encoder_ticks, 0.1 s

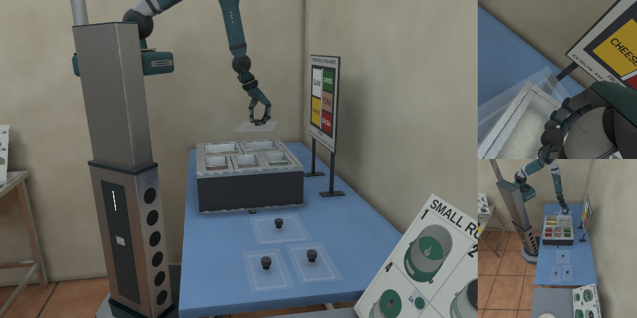R joints 59 51 119 -11 0, 299 -369 1027, -14 23 -96, 49 -83 -27, 17, tips 15 31 124, 24 63 125, 6 63 125. Torso joints 935. Base. Camera -961 -1105 1326, 80 52 -30, 54 -84 -4
2720,2633,3400,1917,2049,17,15,31,124,24,63,125,6,63,125,935,0,0,2048

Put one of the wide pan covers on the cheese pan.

2722,2629,3404,1916,2048,2,18,46,120,23,55,123,6,56,122,935,-4,0,2057
